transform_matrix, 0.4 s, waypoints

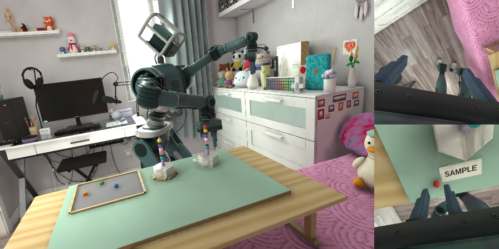R 357 -242 834, 0 0 -100, -77 -64 0, 29. L 517 295 1134, 0 0 -100, 0 -100 0, 110. Base. Camera 649 -1224 1197, -37 90 -24, 93 35 -11
right matrix: 0.642 -0.767 0.001 0.357 -0.767 -0.642 -0.002 -0.242 0.002 0.001 -1.000 0.834; gripper: 0.029
left matrix: 1.000 0.002 0.000 0.517 0.002 -1.000 -0.001 0.295 0.000 0.001 -1.000 1.134; gripper: 0.110
base: 0.000 0.000 0.000

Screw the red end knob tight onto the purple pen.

right matrix: 0.642 -0.767 0.001 0.357 -0.767 -0.642 0.000 -0.242 0.001 -0.001 -1.000 0.794
